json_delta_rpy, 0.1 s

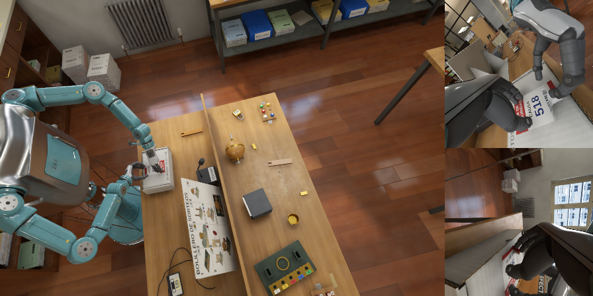R 388 -37 100, 62 18 -77, -24 97 3, 40, tips 15 20 124, 21 74 125, 5 74 125. L 466 -24 93, 1 -4 -100, -15 99 -4, 40, tips 15 -19 124, 21 -74 125, 4 -74 125. Base. Camera 787 -652 1311, 4 45 -89, 96 -26 -10

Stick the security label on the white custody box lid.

{"right": {"grip": 0.41}}
